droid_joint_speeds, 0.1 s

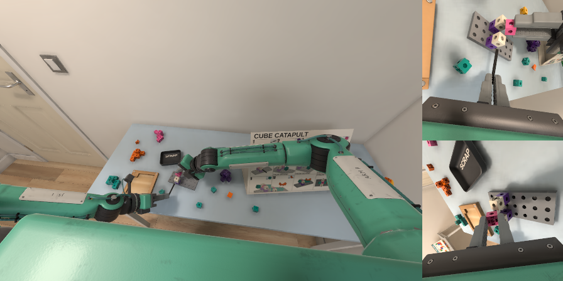R joints 67 12 -104 100 54 -36 114, 448 185 856, 7 66 -75, -22 -72 -66, 19. L joints 61 76 -124 131 -35 -20 -41, 342 231 832, 48 -60 -64, -15 -78 61, 4. Torso joints 701. Base. Head 6 50. Camera 131 11 1487, 64 7 -77, 11 -99 0

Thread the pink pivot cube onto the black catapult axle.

[-0.02, -0.01, 0.01, 0.01, -0.13, -0.07, 0.05, 1.00, 0.00, 0.00, 0.00, 0.00, 0.00, 0.00, 0.00, 1.00, 0.000, 0.000, 0.000, 0.00, 0.00, 0.00]
